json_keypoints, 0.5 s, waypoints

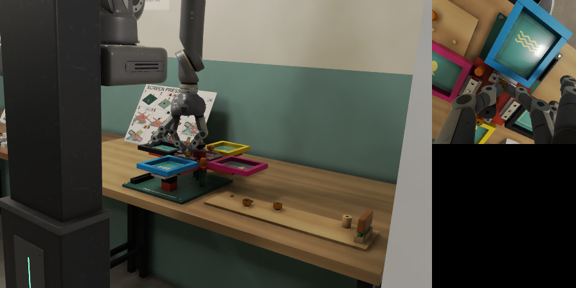R 469 111 939, 0 0 -100, -49 87 0, 3, tips 0 -14 175, 30 115 165, 0 12 177, -30 110 169. Base. Camera -595 -775 1267, 79 57 -22, 59 -80 5
{"arm": {"points": [469.5, 111.4, 1058.5, 474.9, 101.0, 938.6, 463.7, 120.8, 938.5], "thumb": [0.0, -14.4, 174.7], "index": [30.3, 115.2, 164.8], "middle": [0.0, 11.7, 177.1], "ring": [-30.3, 109.9, 168.9]}, "base": [0.0, 0.0, 0.000]}

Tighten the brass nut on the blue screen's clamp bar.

{"arm": {"points": [474.0, 110.3, 1056.4, 467.0, 102.6, 936.5, 479.4, 118.4, 936.4], "thumb": [0.0, -5.3, 170.8], "index": [30.3, 101.1, 173.7], "middle": [0.0, -3.4, 170.2], "ring": [-30.3, 103.9, 171.9]}}
